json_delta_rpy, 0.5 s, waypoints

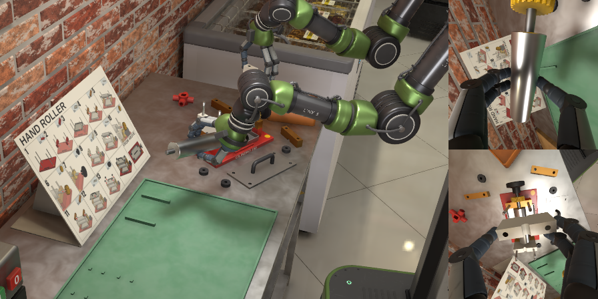R 573 -95 1075, 0 0 -100, -75 67 0, 78, tips 0 -47 145, 12 55 146, -12 41 146. L 684 275 1032, 69 -38 -62, -41 50 -76, 37, tips 0 28 145, 12 -26 146, -12 -26 146. Base. Camera 531 1574 1859, 6 -84 -54, -99 -11 7

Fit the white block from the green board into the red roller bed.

{"right": {"position": {"x": 0.0, "y": 4.6, "z": 0.8}, "rotation": {"roll": -0.2, "pitch": 0.0, "yaw": 0.0}, "grip": 0.50, "thumb": {"thumb_x": 0.0, "thumb_y": 18.5, "thumb_z": -1.1}, "index": {"index_x": 0.0, "index_y": -26.1, "index_z": -1.0}, "middle": {"middle_x": 0.0, "middle_y": -3.8, "middle_z": -0.4}}, "left": {"position": {"x": -0.3, "y": 4.7, "z": 0.2}, "rotation": {"roll": -0.2, "pitch": -0.1, "yaw": 0.0}, "grip": 0.18, "thumb": {"thumb_x": 0.0, "thumb_y": -35.3, "thumb_z": -14.9}, "index": {"index_x": 0.0, "index_y": 28.4, "index_z": -11.4}, "middle": {"middle_x": 0.0, "middle_y": 28.6, "middle_z": -11.7}}, "base": {"forward": -1.4, "left": -6.4, "turn_left": 0.0}}
